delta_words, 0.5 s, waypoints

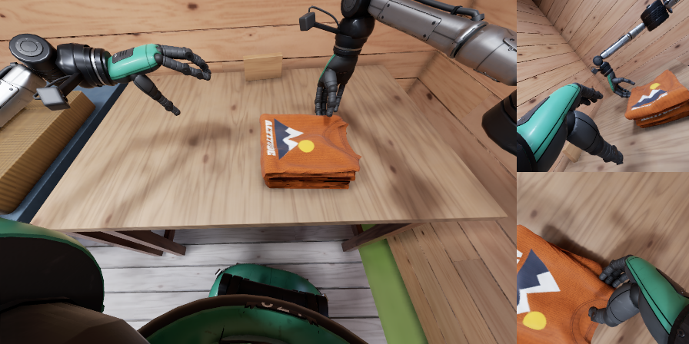R 172 316 398, -4 74 -67, -1 67 74, 52, tips 15 13 124, 21 80 125, 4 80 125, -12 81 122, -28 83 109. L -162 219 356, 59 79 18, -76 62 -21, 96, tips 15 12 123, 21 -104 125, 4 -106 126, -13 -107 122, -28 -104 102. Base. Head 11 46. Camera 1219, -3 84 55, 100 4 0

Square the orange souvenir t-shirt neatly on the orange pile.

R down 5 open 1t500500500i500500500m500500500r500500500l500500500 L right 0t500500501i500498500m500500500r500500500l500501500 B500500500
